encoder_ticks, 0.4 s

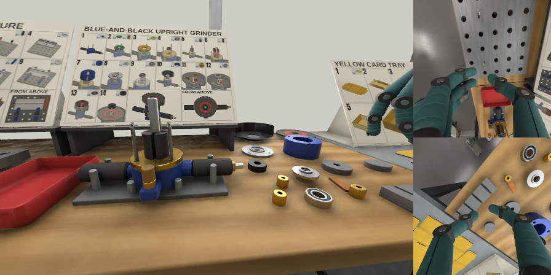R joints 110 112 -81 134 105 -81 0, 352 -348 99, 0 1 -100, 70 71 1, 37, tips 0 -15 146, 12 20 149, -12 59 148. L joints 115 118 -75 113 -69 99 14, 372 452 195, 0 0 -100, 98 -17 0, 19, tips 0 19 145, 12 -18 146, -12 -18 147. Torso joints 395. Base. Head -6 16. Camera 190 -10 148, 96 -10 -27, -11 -99 0
3294,3326,1130,3575,3239,1123,2052,37,0,-15,146,12,20,149,-12,59,148,3353,3389,1199,3336,1264,3169,2202,19,0,19,145,12,-18,146,-12,-18,147,395,0,0,2048,1978,2228

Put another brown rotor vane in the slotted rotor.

3301,3424,1014,3519,3201,1166,1875,37,0,-15,146,12,16,148,-12,63,147,3352,3388,1198,3336,1263,3168,2202,19,0,20,145,12,-19,146,-12,-18,147,395,0,0,2048,1978,2228
